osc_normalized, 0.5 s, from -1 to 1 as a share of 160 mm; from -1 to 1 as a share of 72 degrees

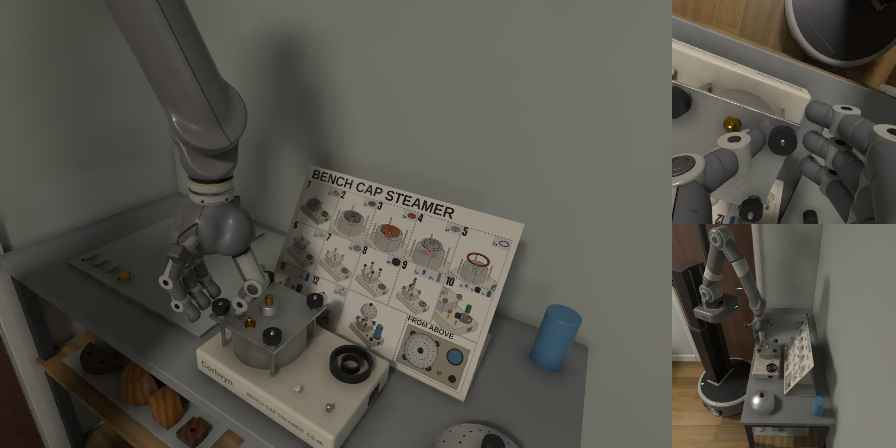R 429 -5 941, 0 1 -100, -67 75 1, 35, tips 0 -30 175, 30 28 178, 0 28 178, -30 28 178. Base. Camera 282 -511 1342, 51 73 -45, 84 -54 7

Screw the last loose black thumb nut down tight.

[0.000, 0.000, 0.000, 0.000, 0.000, 0.000, 0.69, 0.000, 0.033, 0.000, 0.000, -0.033, 0.000, 0.000, -0.047, 0.001, 0.000, -0.040, 0.001, 0.000, 0.000, 0.000]
